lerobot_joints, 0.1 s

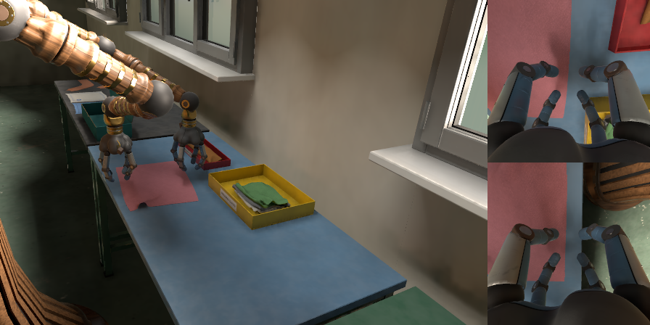R joints -6 59 -106 87 58 -75 -29, 412 228 69, 0 -1 -100, -65 76 -1, 60, tips 0 -40 179, 40 0 179, 0 40 179, -40 0 179. L joints 38 66 -109 75 69 -67 -93, 716 218 69, 0 1 -100, 76 65 0, 60, tips 0 40 178, 40 0 179, 0 -39 179, -40 0 179. Torso joints 547. Base. Camera 104 -1315 808, 46 79 -40, 88 -48 6
{"right_j1.pos": -5.8, "right_j2.pos": 58.8, "right_j3.pos": -106.0, "right_j4.pos": 87.0, "right_j5.pos": 58.2, "right_j6.pos": -75.2, "right_j7.pos": -29.2, "right_grip.pos": 31, "right_thumb_x.pos": 0.0, "right_thumb_y.pos": -39.9, "right_thumb_z.pos": 179.3, "right_index_x.pos": 39.7, "right_index_y.pos": -0.2, "right_index_z.pos": 179.0, "right_middle_x.pos": 0.1, "right_middle_y.pos": 39.9, "right_middle_z.pos": 178.7, "right_ring_x.pos": -39.7, "right_ring_y.pos": -0.2, "right_ring_z.pos": 178.8, "left_j1.pos": 37.7, "left_j2.pos": 66.0, "left_j3.pos": -109.2, "left_j4.pos": 75.4, "left_j5.pos": 69.3, "left_j6.pos": -67.0, "left_j7.pos": -93.1, "left_grip.pos": 31, "left_thumb_x.pos": 0.0, "left_thumb_y.pos": 40.3, "left_thumb_z.pos": 178.4, "left_index_x.pos": 40.1, "left_index_y.pos": -0.1, "left_index_z.pos": 178.7, "left_middle_x.pos": 0.0, "left_middle_y.pos": -39.4, "left_middle_z.pos": 179.0, "left_ring_x.pos": -39.8, "left_ring_y.pos": 0.2, "left_ring_z.pos": 179.0, "t1.pos": 547.5, "forward.pos": 0.0, "left.pos": 0.0, "turn_left.pos": 0.0}

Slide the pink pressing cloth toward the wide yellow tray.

{"right_j1.pos": -6.6, "right_j2.pos": 58.4, "right_j3.pos": -105.5, "right_j4.pos": 85.8, "right_j5.pos": 58.0, "right_j6.pos": -74.7, "right_j7.pos": -29.1, "right_grip.pos": 31, "right_thumb_x.pos": 0.0, "right_thumb_y.pos": -40.0, "right_thumb_z.pos": 179.2, "right_index_x.pos": 39.8, "right_index_y.pos": -0.2, "right_index_z.pos": 179.0, "right_middle_x.pos": 0.1, "right_middle_y.pos": 39.7, "right_middle_z.pos": 179.2, "right_ring_x.pos": -40.2, "right_ring_y.pos": 0.3, "right_ring_z.pos": 178.4, "left_j1.pos": 36.8, "left_j2.pos": 65.6, "left_j3.pos": -109.0, "left_j4.pos": 74.6, "left_j5.pos": 69.3, "left_j6.pos": -66.9, "left_j7.pos": -93.6, "left_grip.pos": 31, "left_thumb_x.pos": 0.0, "left_thumb_y.pos": 40.4, "left_thumb_z.pos": 178.4, "left_index_x.pos": 40.6, "left_index_y.pos": -0.2, "left_index_z.pos": 178.9, "left_middle_x.pos": 0.1, "left_middle_y.pos": -39.7, "left_middle_z.pos": 179.1, "left_ring_x.pos": -39.9, "left_ring_y.pos": 0.2, "left_ring_z.pos": 179.0, "t1.pos": 547.6, "forward.pos": 0.0, "left.pos": 0.0, "turn_left.pos": 0.0}
